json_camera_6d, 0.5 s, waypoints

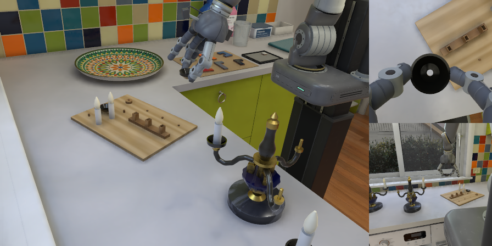R 15 -157 943, -45 82 34, -30 -50 81, 46, tips 0 -36 176, 30 99 175, 0 33 178, -30 95 176. Camera 609, 5 -86 -50
{"arm": {"position": [0.015, -0.157, 0.943], "rotation": [-0.843, -0.264, -0.469, -0.296, -0.501, 0.813], "gripper": 0.046, "thumb": [0.000, -0.036, 0.176], "index": [0.030, 0.099, 0.175], "middle": [0.000, 0.033, 0.178], "ring": [-0.030, 0.095, 0.176]}}

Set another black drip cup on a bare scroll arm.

{"arm": {"position": [0.101, -0.097, 0.786], "rotation": [-0.708, -0.108, -0.698, -0.596, -0.439, 0.672], "gripper": 0.031, "thumb": [0.000, -0.025, 0.173], "index": [0.030, 0.099, 0.175], "middle": [0.000, 0.017, 0.174], "ring": [-0.030, 0.096, 0.176]}}
